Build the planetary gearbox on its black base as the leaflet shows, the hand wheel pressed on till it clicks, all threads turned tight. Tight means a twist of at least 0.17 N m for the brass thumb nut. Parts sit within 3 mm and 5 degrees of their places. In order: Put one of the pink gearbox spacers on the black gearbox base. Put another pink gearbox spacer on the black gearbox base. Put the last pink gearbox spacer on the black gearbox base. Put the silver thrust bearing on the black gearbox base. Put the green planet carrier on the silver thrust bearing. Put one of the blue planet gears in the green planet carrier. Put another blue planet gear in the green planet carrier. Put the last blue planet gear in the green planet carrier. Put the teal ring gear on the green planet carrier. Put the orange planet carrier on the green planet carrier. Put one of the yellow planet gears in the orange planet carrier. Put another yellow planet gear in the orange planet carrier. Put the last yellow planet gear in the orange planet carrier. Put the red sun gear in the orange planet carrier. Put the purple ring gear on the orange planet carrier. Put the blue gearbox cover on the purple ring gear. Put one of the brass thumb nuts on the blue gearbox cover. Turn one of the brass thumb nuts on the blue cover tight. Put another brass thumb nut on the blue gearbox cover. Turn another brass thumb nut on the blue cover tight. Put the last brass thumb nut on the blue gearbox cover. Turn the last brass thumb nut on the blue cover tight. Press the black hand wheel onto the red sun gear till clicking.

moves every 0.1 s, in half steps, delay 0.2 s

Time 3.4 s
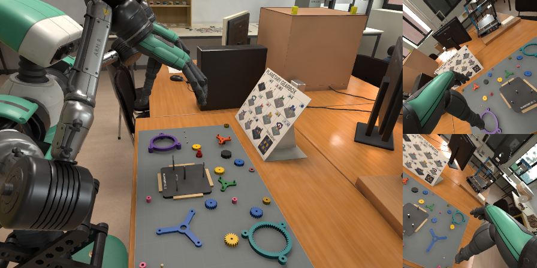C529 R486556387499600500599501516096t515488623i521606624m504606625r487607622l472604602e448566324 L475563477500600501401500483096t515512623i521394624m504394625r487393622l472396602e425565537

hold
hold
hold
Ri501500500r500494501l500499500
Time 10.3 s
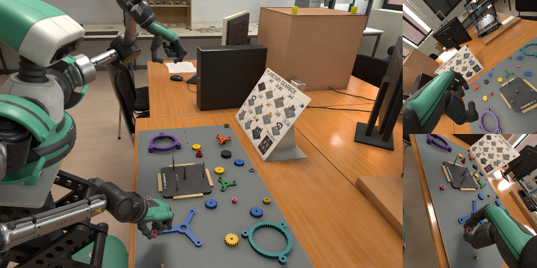C529 R471648382499600499564501577007t515535624i524555626m506559625r490540561l479540555e404575302 L475563478500600501401500483019t517477606i517430608m506456574r490460566l478462560e424563538

R522456593
R520450589
R521452591r499501499l500501499e596516553
R522458593
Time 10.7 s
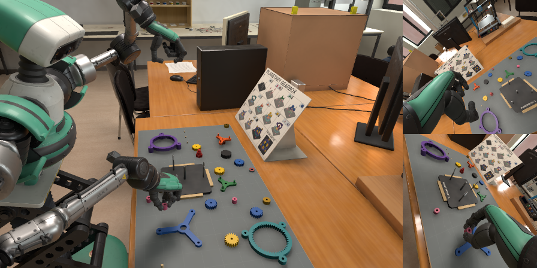C529 R475642402499600500564501576007t515535624i524555626m506559625r490541557l479541552e425584307 L475563477500600501401500483019t517477606i517430608m506456574r490460566l478462560e424563538

R521474591
R518490584r500501499l500500499
R512502560
R507508536
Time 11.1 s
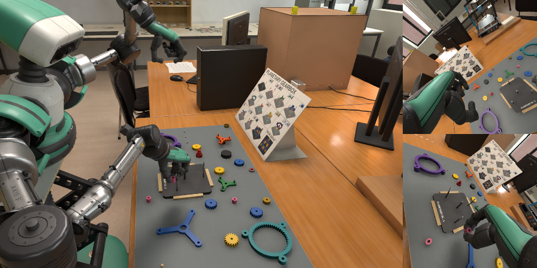C529 R480633421499600500565501576007t515535624i524555626m506559625r490542557l478542552e444587320 L475563478500600501401500483019t517477606i517430608m506456574r490460566l478462560e424563538

R502508514
R500504504
hold
hold
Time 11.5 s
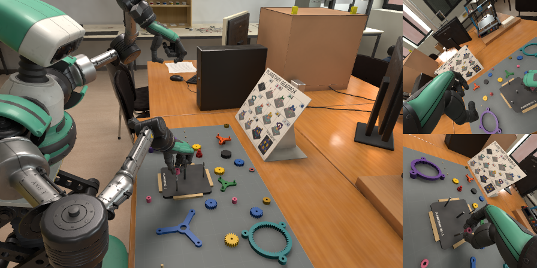C529 R482634430499600500565501576007t515535624i524555626m506559625r490542556l478541551e452590328 L475563478500600501401500483019t517477606i517430608m506456574r490460566l478462560e424563538

hold
R497504497506500498500
R492510497509500496500
R492512497
